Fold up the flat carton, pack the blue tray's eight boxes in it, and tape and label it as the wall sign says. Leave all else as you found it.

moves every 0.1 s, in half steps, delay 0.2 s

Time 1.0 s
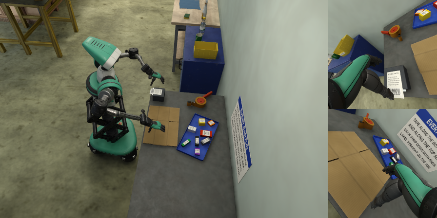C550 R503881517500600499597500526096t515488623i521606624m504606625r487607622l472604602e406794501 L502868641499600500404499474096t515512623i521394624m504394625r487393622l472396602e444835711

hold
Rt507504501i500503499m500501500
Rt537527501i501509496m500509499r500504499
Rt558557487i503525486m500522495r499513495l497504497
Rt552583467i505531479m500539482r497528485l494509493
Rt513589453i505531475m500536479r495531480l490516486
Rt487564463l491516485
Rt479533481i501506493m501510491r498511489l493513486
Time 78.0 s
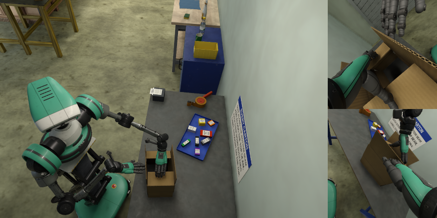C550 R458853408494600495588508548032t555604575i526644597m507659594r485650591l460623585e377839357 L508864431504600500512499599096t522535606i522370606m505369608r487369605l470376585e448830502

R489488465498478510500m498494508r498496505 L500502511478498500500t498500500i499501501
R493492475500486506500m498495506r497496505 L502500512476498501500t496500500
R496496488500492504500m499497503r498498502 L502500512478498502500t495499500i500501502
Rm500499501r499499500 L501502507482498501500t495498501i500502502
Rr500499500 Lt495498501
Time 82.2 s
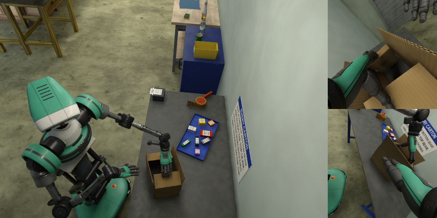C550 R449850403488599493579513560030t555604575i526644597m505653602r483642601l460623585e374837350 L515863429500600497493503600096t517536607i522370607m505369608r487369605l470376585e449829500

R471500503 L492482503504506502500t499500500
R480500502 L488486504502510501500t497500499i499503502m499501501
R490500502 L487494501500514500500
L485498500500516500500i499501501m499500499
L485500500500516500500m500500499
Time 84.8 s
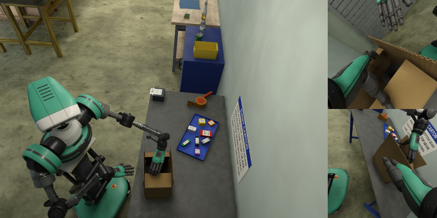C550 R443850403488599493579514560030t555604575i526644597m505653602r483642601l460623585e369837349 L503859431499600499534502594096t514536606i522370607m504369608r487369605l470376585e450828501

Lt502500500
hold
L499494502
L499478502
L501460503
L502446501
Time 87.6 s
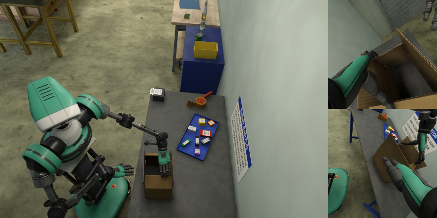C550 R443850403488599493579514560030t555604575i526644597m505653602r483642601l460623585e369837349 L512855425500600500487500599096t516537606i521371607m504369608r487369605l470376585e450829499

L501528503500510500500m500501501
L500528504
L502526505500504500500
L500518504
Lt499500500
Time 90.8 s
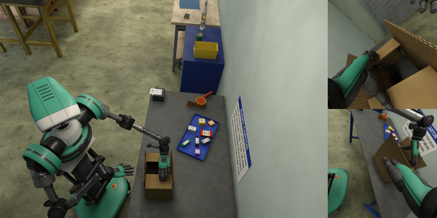C550 R443850403488599493579514559030t555604575i526644597m505653602r483642601l460623585e369837349 L513865425501600500502500600096t513536606i521369606m506367607r487369605l470376585e450829496

L498506504499504502500t501494506i500507506m499508506r500506505l502505506
L500504504t501489509i500512510m498513510r500512509l502510511
L500500504500504500500t501488510i500514511m499514511r500513510l502511511
L502496505t500488509i500516511m499516510r500512509l501511510
L502494505i500517511m500517510r500512508l500511508
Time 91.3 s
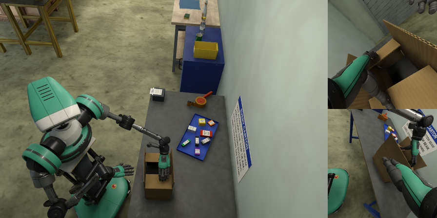C550 R443850403488599493579514560030t555604575i526644597m505653602r483642601l460623585e369837349 L513865425500600500504500600096t515534609i521376613m504373614r487379612l472385594e451828496

L503494503t499489507m500517509r500511507l500504503
L504492502t499489506i500510505m500511505r500506503l500504503
L504492500t499488506i500507503m500510504r500504502
L504492500t499488507
L503492499t499486507m500506502
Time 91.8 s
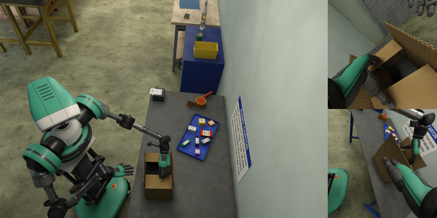C550 R443850403488599493579514560030t555604575i526644597m505653602r483642601l460623585e369837349 L513862426501600499504501600096t516526616i521391623m504388623r487392621l472394601e451828497

L502492501t499490504i500505502
L502490501t500470507i499515504m500512502
L503490499t500457506i499522505m500516502
L503494499t500463505i499518504m500513501
L501498498t500477503i500505501m500505501
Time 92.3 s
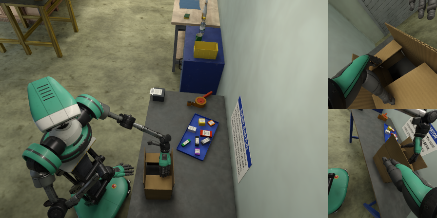C550 R443850403488599493579514560030t555604575i526644597m505653602r483642601l460623585e369837349 L514860426501600500504500600096t516515621i521401626m504394625r487393622l472395602e452827497

Lt500496503i500494499m500497500
Lt500507502i500490498m500494500
L501504498t499512500i500490498m500494499
Lt499513498i501492498m500494499
Lt500514497i501494498
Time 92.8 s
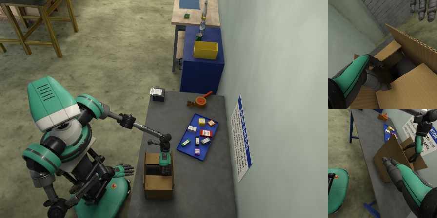C550 R443850403488599493579514560030t555604575i526644597m505653602r483642601l460623585e369837349 L514858426501600500504500600072t516490628i520404627m504402627r488397623l472395602e452826497

Lt500513497i501495498m500493499
Lt500511498
Lt500509498i500494498
Lt500508499
Li500493498m500493499
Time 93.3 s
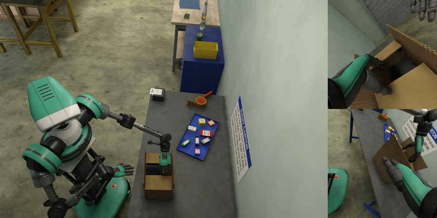C550 R443850403488599493579514560030t555604575i526644597m505653602r483642601l460623585e369837349 L514858426501600499504501600086t515503625i521402627m504402626r488396622l472395602e452826497

L501510498501504503500t501507499
L501514498501506503500
L499518497502506501500
L500520496502506501500
L499522497502508501500t500506498
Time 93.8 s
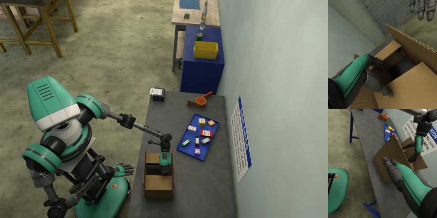C550 R443850403488599493579514560030t555604575i526644597m505653602r483642601l460623585e369837349 L514859426501600499506501600090t515505625i521400626m504400626r488396622l472395602e452826496

L499520497501508503500
L497520497501508503500
L498518495
L497518497502506501500t501508498
L497518497500508500500
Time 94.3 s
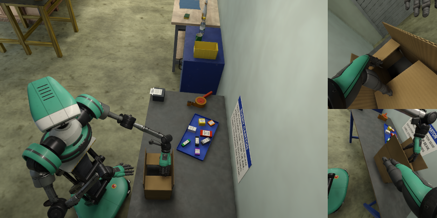C550 R443850403488599493579514559030t555604575i526644597m505653602r483642601l460623585e369837349 L514862426500600500511500599087t514504625i521400626m504402626r488395622l472395602e453826495

hold
hold
hold
L500512496
L500516496
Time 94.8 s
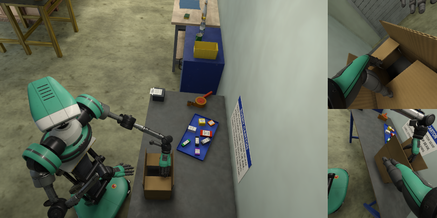C550 R443850403488599493579514560030t555604575i526644597m505653602r483642601l460623585e369837349 L514864427501600500514500599091t515507624i521400626m504402626r488394622l472395602e453826495

L500516496
L500510496
hold
hold
R518500494500504500500
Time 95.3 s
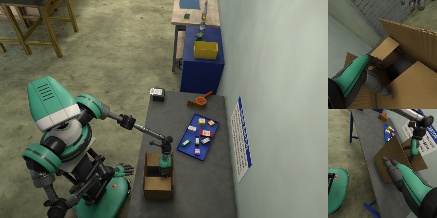C550 R443850403488599493579514560030t555604575i526644597m505653602r483642601l460623585e369837349 L514865427501600500515500599092t515508624i521400626m504402626r488394622l472395602e453826495

R536502491501510498500
R558504485499516497500
R572506483499518497500
R573504485499514497500
R565506490499508497500
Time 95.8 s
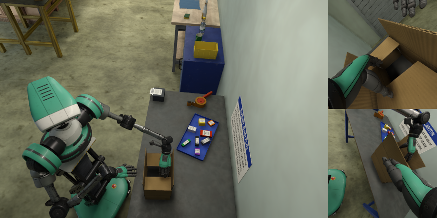C550 R453851401489599494585513552030t555604575i526644597m505653602r483642601l460623585e375836351 L514865427501600500515500599092t515508624i521400626m504402626r488394622l472395602e453826495

R555510493499504497500
R548514494r499504495
R543520496r499504494
R538526497m498502498r499503496
R536530498m497502498r500499500
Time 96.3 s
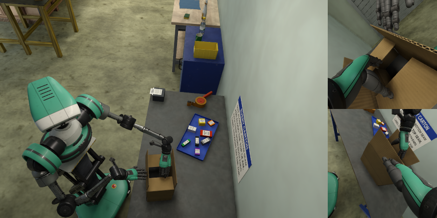C550 R467853400490599494587512548029t555604575i526644597m507652603r483643601l460623585e383835354 L514866427501600500514500599096t515511623i521397625m504401626r487393622l472395602e453826495

R532534496m496502498
R529540497r500503496
R525546497m494500500
R520552498m493496504 L502508496501500503500
R517556496m493495507
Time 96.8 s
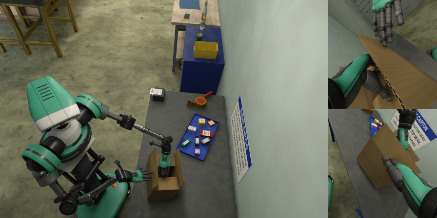C550 R473858399494600495587508549032t555604575i526644597m509659595r483640603l460623585e384835356 L514865426501600500515500599096t509513622i521395625m503399626r487393622l472395602e453826494

R514548497m493496505 L501508498
R505552498m492492512
R505546498m491488519
R505540498m491484524
Rm490482528
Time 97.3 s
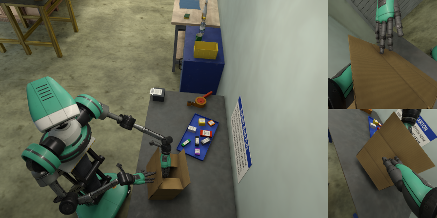C550 R476866399498600497587503550037t555604575i526644597m508668578r483642602l460623585e381837357 L514865426501600500515500599096t509513622i521395625m504399626r487393622l472395602e453826494

Rm490479531
Rm489476533
Rm489474534
R503526497m489472536
R497516497m489469537
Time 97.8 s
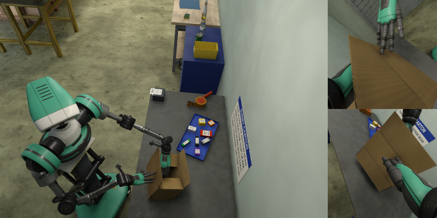C550 R476867400501600498586501550037t555604575i526644597m506667579r483642602l460623585e381838357 L514865426501600500515500599096t509513622i521395625m504398626r487393622l472395602e453826494

R489506495m490467537
R485498494m492467534
R485496494m494469530
R490502492m494469525 Lt501501500i500499500m500498500
R499510493r499504495
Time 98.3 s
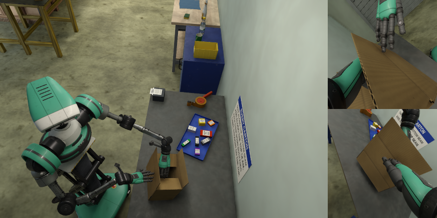C550 R473863400499600497586502551029t555604575i526644597m503652603r483642602l460623585e380837356 L514865426501600500515500599096t515511623i521395625m504395625r487393622l472395602e453826494

Rm501502499r499505494
Rm506521484r499505493 Lt500501500m499499500
Rm507524482
R500500500501500498500m505514487r499504493 L500500500t500501500
Rm502506494r499504493
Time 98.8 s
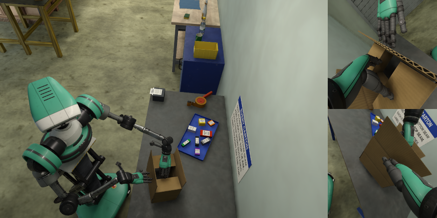C550 R472863399490599494587511548025t555604575i526644597m501643612r483642601l460623585e383836357 L514866426500600500515500599096t515512623i521396625m504394625r487393622l472395602e453826494

Rm501505494r500500499 Lt501501500m500498500
hold
Rr500499500 Lm501497499
R499498502m500504495r500503496 L497502501t502503498i500495498m501493497r500497498l500497498
R490496502m500505494 L497498501t502511494i500487494m501486493r500491495l500493495
